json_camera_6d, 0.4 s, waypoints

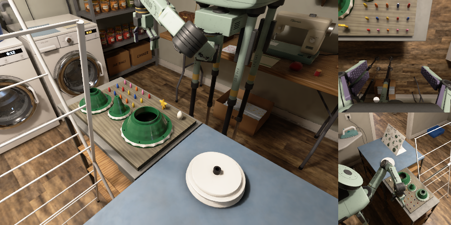R -118 -333 986, -1 77 63, -73 -44 52, 120. Base. Camera 591, 1 -77 -63
{"arm": {"position": [-0.118, -0.333, 0.986], "rotation": [-0.681, 0.461, -0.568, -0.732, -0.435, 0.524], "gripper": 0.120}, "base": [0.000, 0.000, 0.000]}

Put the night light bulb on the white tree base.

{"arm": {"position": [-0.111, -0.336, 0.965], "rotation": [-0.681, 0.461, -0.568, -0.732, -0.435, 0.524], "gripper": 0.120}, "base": [0.000, 0.000, 0.000]}
